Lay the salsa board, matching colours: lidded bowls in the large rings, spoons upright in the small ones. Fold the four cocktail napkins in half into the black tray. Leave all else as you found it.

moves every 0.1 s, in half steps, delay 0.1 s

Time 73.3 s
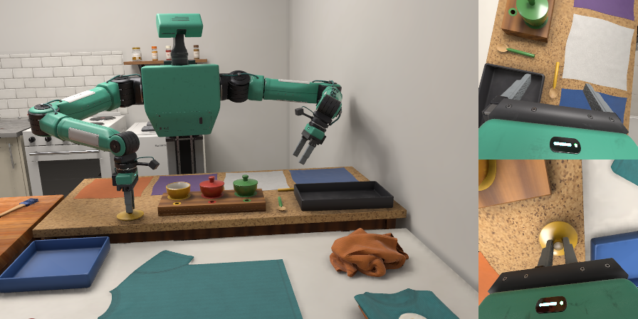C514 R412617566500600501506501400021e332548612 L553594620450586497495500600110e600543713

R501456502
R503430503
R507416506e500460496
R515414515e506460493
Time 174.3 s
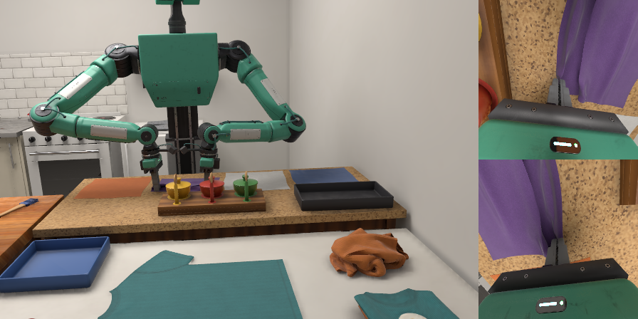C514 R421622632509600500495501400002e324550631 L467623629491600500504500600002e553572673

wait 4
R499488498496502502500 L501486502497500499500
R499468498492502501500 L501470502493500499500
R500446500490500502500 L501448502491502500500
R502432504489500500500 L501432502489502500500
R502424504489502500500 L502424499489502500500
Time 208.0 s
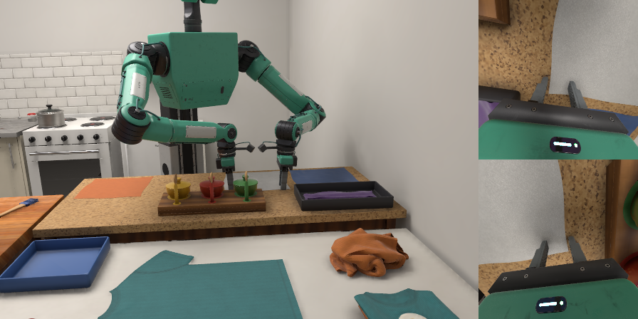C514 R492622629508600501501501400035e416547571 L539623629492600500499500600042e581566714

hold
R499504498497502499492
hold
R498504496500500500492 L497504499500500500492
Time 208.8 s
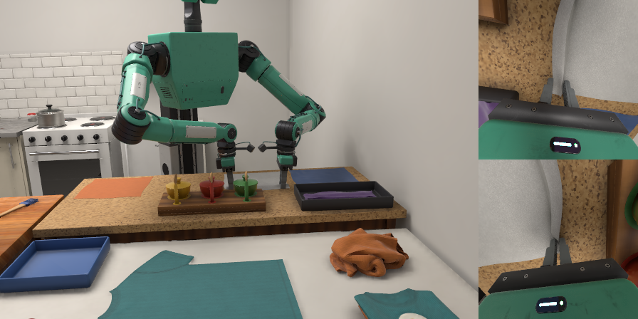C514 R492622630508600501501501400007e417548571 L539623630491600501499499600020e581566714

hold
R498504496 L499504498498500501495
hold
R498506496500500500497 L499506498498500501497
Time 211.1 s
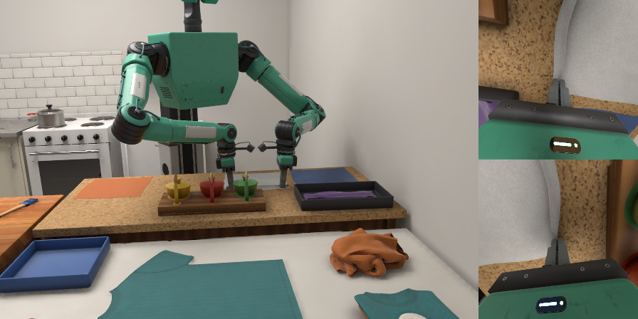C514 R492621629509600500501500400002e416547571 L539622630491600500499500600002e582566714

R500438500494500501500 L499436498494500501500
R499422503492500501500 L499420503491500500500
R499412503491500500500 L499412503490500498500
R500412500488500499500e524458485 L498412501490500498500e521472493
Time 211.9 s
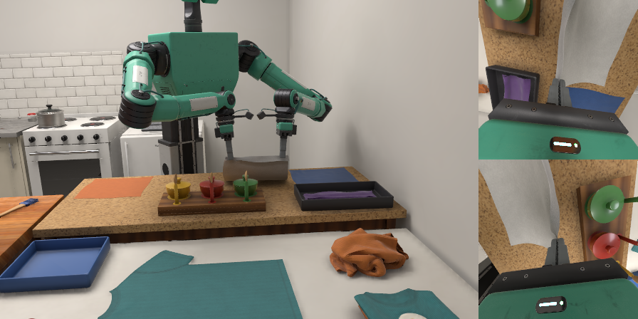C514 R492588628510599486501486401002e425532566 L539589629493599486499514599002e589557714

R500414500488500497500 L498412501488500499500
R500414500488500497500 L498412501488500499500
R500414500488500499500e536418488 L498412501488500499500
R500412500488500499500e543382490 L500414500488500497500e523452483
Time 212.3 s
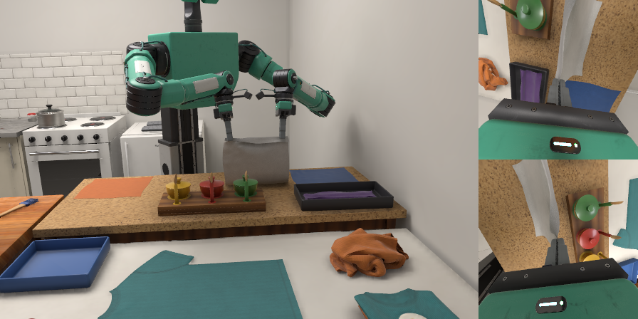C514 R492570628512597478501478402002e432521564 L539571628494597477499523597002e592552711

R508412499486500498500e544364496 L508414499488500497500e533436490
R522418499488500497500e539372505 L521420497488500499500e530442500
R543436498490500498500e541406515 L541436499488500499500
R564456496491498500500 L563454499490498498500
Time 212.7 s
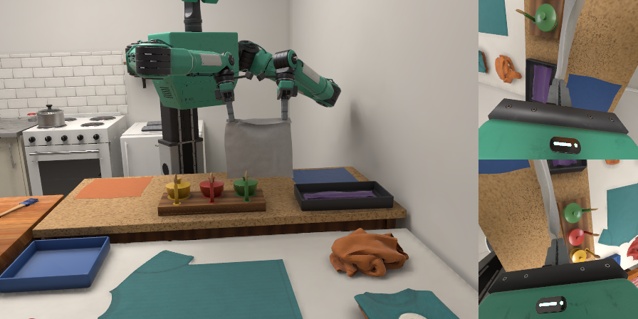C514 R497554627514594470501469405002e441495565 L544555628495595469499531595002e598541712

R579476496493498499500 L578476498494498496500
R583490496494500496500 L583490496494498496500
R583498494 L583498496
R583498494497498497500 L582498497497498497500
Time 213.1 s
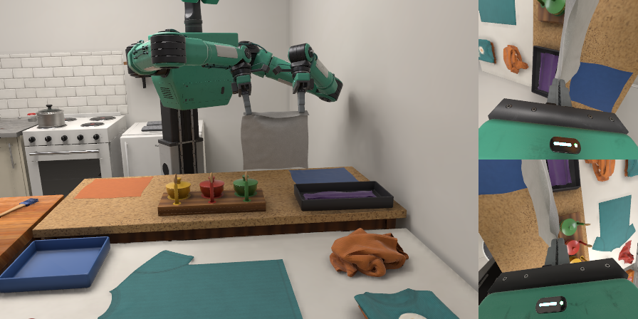C514 R514551626515593466501466406002e452493569 L562552627497594465498535594002e601537721

R584498492497498497500 L583498494496498495500
R582498488494498496500 L583498490
R580500478 L579498481497500497500
R577500471496498495500 L577496471495500498500e503488503
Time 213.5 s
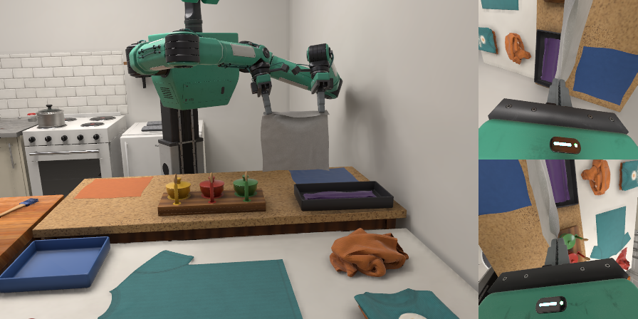C514 R532551623516592463501463407002e461492574 L579552624499593463498537593002e603535727

R572500460497498497500 L573496461495498498500
R566498451495498498500 L567496453495498498500e496504471
R560498443497498497500 L561496445495498498500e491512456
R555496436496498495500 L556496438e492504447
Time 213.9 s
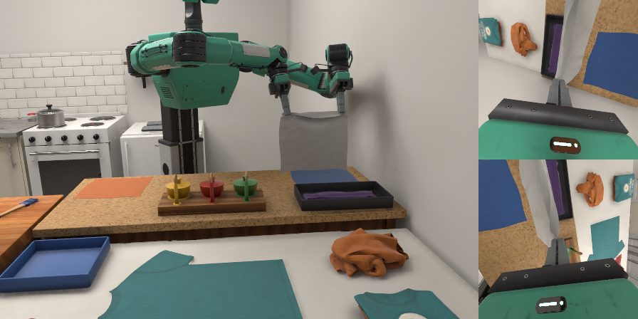C514 R547551614517591461502461408002e465492577 L595552615500592460498540592002e602535723

R550496430 L550496434495500498500
R547498429495500498500 L545496430
R540500428 L540500428
R534504424497498497500 L534502424497500499500
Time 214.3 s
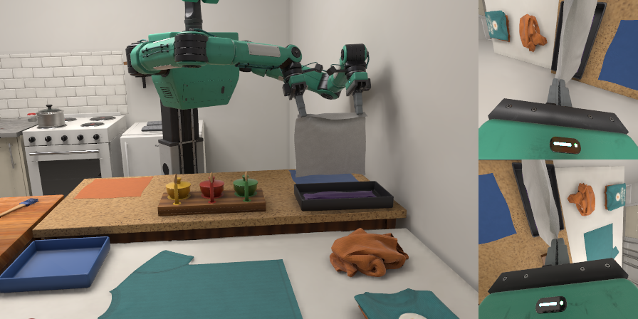C514 R559551597518589459502458409002e465492577 L606552598500591459498541591002e600533710

R524508420497498497500 L524506421
R512512418 L513510420497498497500
R504512424 L503512422
R499512433 L498512431
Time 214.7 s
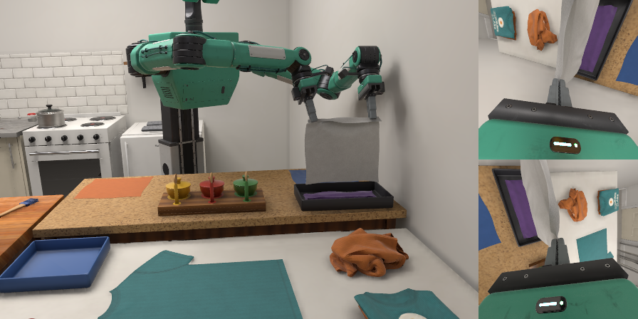C514 R562554582519589458502457410002e463494575 L610555584501591458498542591002e596532696

R499510448 L496508447
R497508464 L497506464
R498502481 L498502481
hold
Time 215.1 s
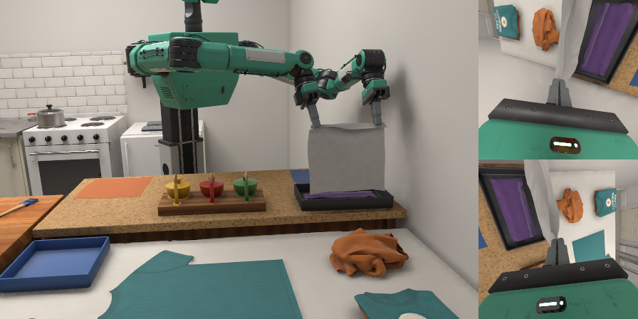C514 R562556574520589458502457410002e461496574 L610557575501590457498543590002e593531688

hold
hold
R496498502
hold
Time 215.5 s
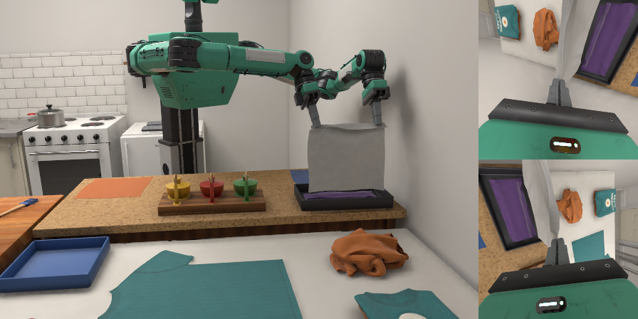C514 R562556574520589458502457410002e461496574 L610557575501590457498543590002e593531687

R495498502 L494496501
L494496501
R494498501
hold
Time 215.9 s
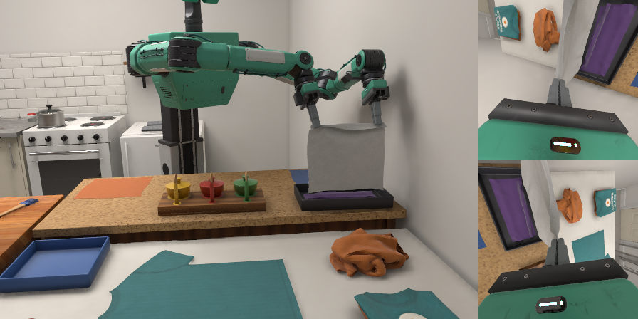C514 R562556574520589458502457410002e461496574 L610557575501590457498543590002e592531687

hold
hold
hold
hold
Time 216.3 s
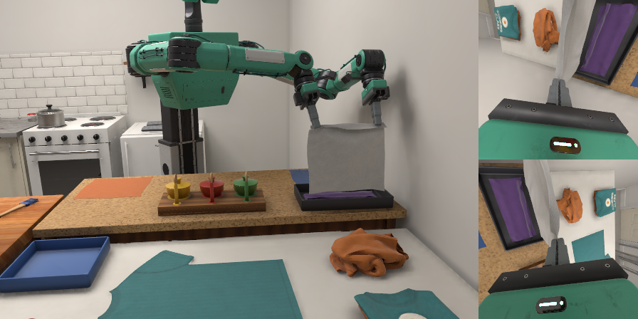C514 R562556574520589458502457410002e460496574 L610557575501590457498543590002e592531687

hold
hold
hold
hold
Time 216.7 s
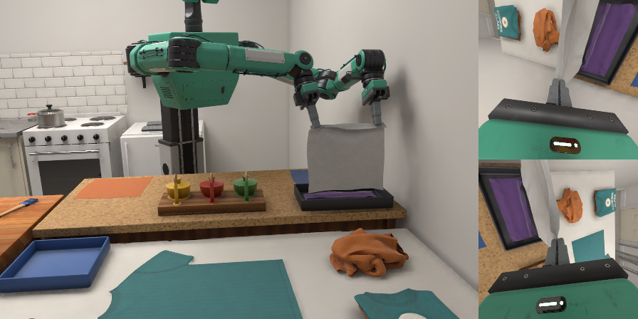C514 R562556574520589458502457410002e460496574 L610557575501590457498543590002e592531687

hold
hold
hold
hold
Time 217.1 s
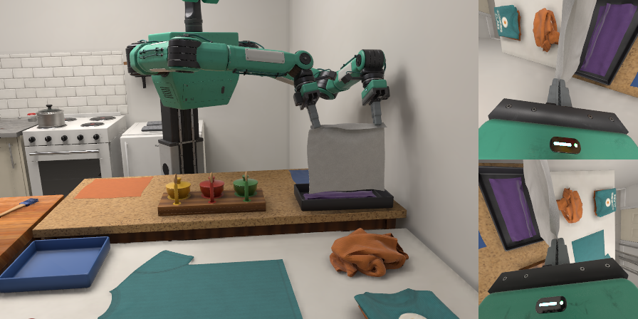C514 R562556574520589458502457410002e461496574 L610557575501590457498543590002e592531687

hold
hold
hold
hold
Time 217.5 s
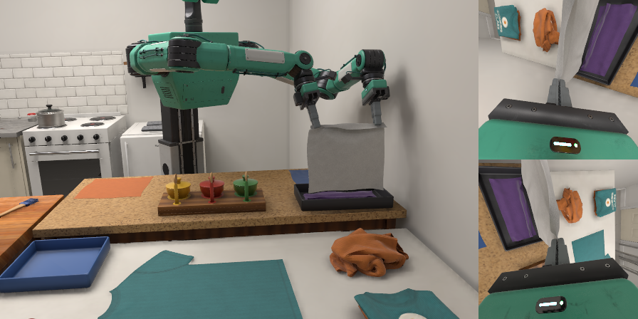C514 R562556574520589458502457410002e461496574 L610557575501590457498543590002e592531687

R498508501 L496508500
R497520499502500499500 L497520499501500502500
R497532499 L497532497503502501500e493504490
R497540497502500499500 L498538496
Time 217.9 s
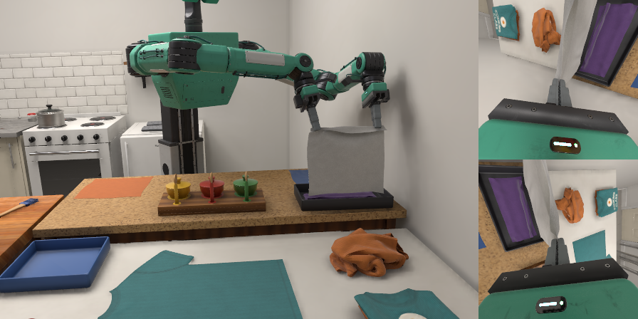C514 R562560574520589459502458409002e461498574 L610561575500591458498542591002e592532687

R497544503504500500500 L496542502502500499500
R498542510504500500500 L496544511504500500500
R496536521504500500500 L496538521506500499500
R497532532506500499500 L498532529506500499500
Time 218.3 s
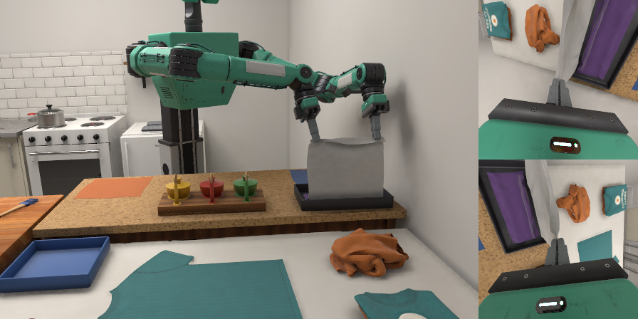C514 R562569575519590462502461408002e461503574 L610570576500592461498539592002e591535688

R496532537506500499500 L496530535506500499500
R496530537506500499500 L496530537507500501500
R496530535506500499500 L496530537507500501500
R496530535509500500500 L496530537507500501500
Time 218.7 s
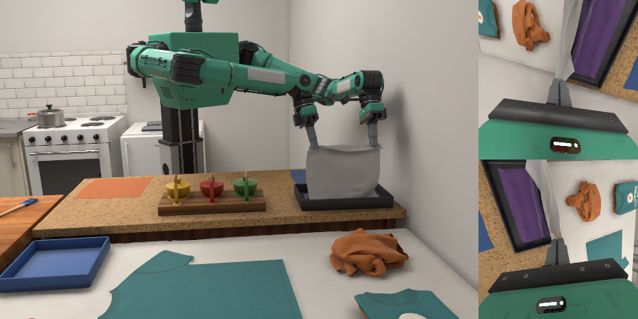C514 R562576583520592466502465406002e462508575 L609577584500594465498535594002e592539694

R496532535509500500500 L496530537506500499500
R496530537506500499500 L496530535506500499500
R496530537506498499500 L496532537509500500500
R496530537506498499500 L496530537509500500500
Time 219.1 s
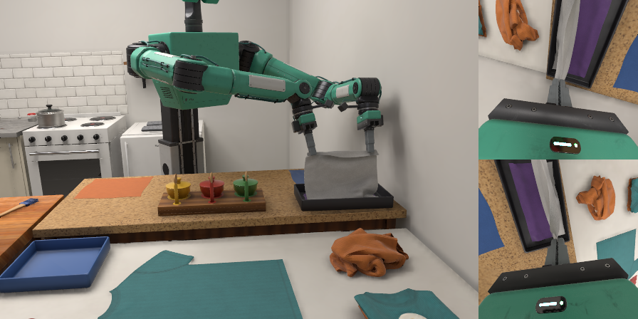C514 R562583590519594471502470405002e464512577 L609584591500595470498530595002e593542699

R496530535507500501500 L496530535506500499500e504506518
R495532537507500501500 L496530535506500499500
R496530535508500499500 L498528536507500501500
R496532535508500499500 L496530535507500501500
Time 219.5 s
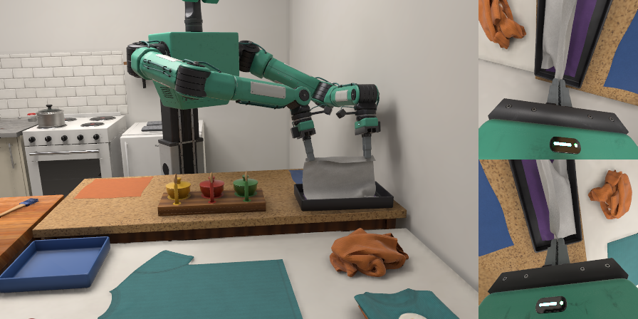C514 R562590598519595476502475403002e465517579 L609590598500597475498525597002e594544704

R496532530506500499500 L496532530506500499500
R498530521506500499500 L495530519506500499500
R498522495 L496524495
R497514469 L498514470
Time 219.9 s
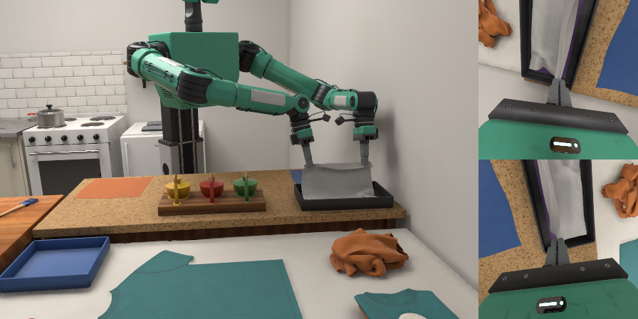C514 R562596601519596480502479402002e465521580 L609597602500598479498521598002e594546706

R496514456 L498512457502500499500
R497518458502500499500 L497514458
R496522462503500501500 L496520462504500498500
R499526468504500500500 L499526468504500498500
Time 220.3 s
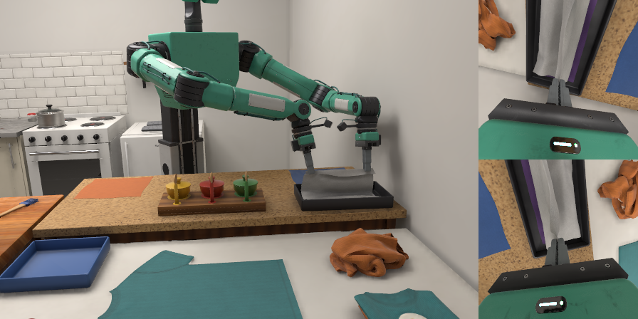C514 R562600592519596481502480402002e463523579 L609601593500598481498519598002e590546696

R498530470504500500500 L498532470504500500500
R497532473504500500500 L498534475504500500500
R497534479506500499500 L497532479504500498500
R497532484 L497530484504500498500
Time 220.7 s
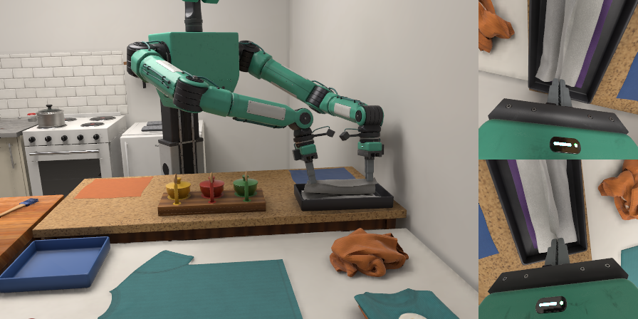C514 R562607587519597485502484401002e462527580 L609608588499599484498516599002e585546687

R496524491504500498500 L498522490504500498500
R496516495 L495514493504500498500
R497508497 L497508499
hold
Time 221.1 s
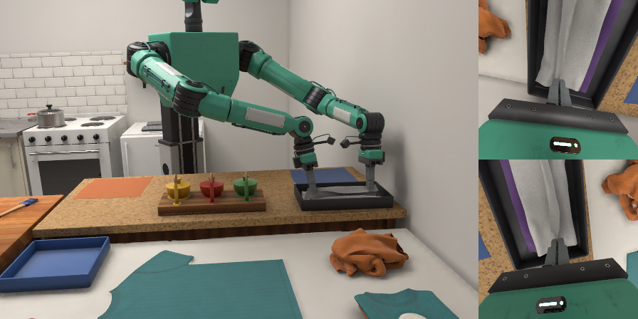C514 R562612585519597487502486401002e462530580 L609612586500599486498514599002e582546682

hold
hold
L496496502
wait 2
R498496496498502501500 L498498495498500501500
R499496492496504500500 L499498487496502500500
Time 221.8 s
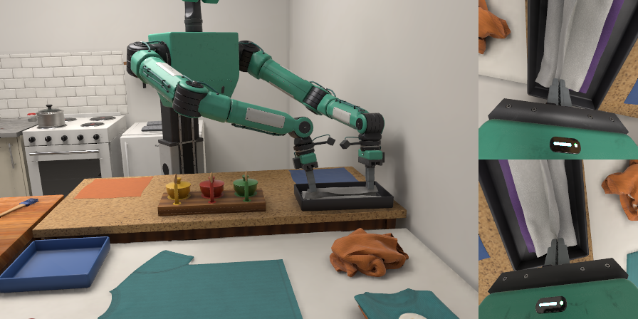C514 R562612585519597486502485401002e462530580 L609612585500599486498514599002e582546682

R499496492 L499496487496502500500
R497498493497502499500 L496496491496502500500
L496496495
hold
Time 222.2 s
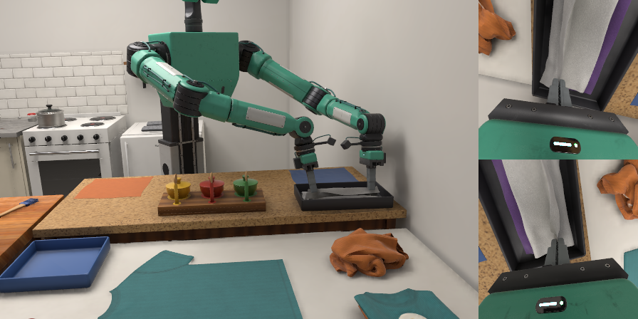C514 R562612583519597484500483401002e462530580 L609612583500599483500517599002e581546681

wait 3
R498496501500500500540 L496498502500500500540
R498496501500500500540 L496498502500500500540
R498498501500500500535 L496496502500500500540
R496498502
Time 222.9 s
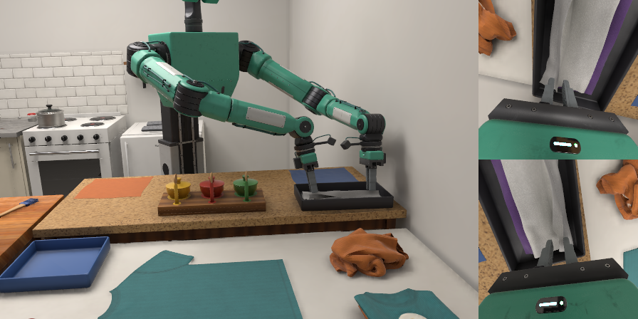C514 R562611583519597484500483401043e463529581 L609613583499599483500517599038e581546681

hold
hold
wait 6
R496486502 L497486503
R497474503 L498474505499500498500
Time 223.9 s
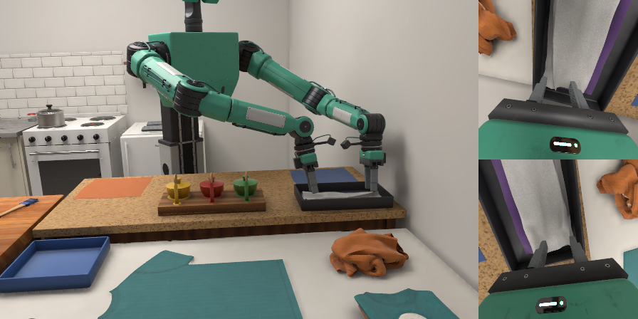C514 R562611583519597484500483401046e462529580 L609612583499599483500517599046e581546681

R499460512 L499460513e517486510
R498456521 L499454522502500499500
R498456529504498500500 L499454533504498500500
R498460536506498499500 L497460538506498499500
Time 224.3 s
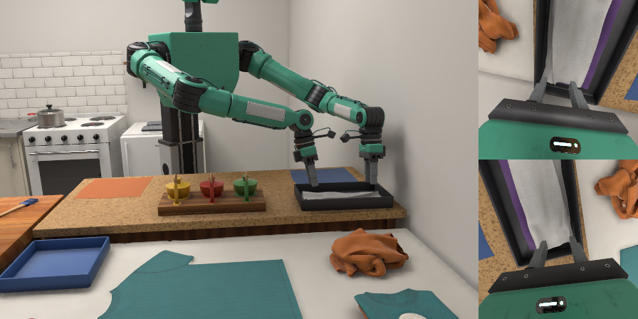C514 R562603586519597484500483401046e462525579 L609604586500599483500517599046e586543687

R498466536506498499500 L499466538506500499500
R498470531506498499500 L497468534506500499500
R498476525 L499474527506498499500
R497482519503500501500 L497482519504500500500
